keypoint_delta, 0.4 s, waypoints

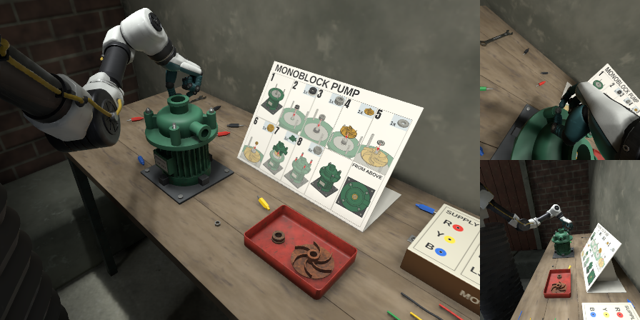R -151 399 870, 0 100 -9, 74 6 67, 5, tips 20 33 106, 19 61 108, 6 45 63, -10 42 56, -22 42 51. Base. Camera 592, -1 57 82, 100 1 0

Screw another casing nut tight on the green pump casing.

R499501504521498486478501511t499499500i499501500m500498508r500498506l501497506 B500500500
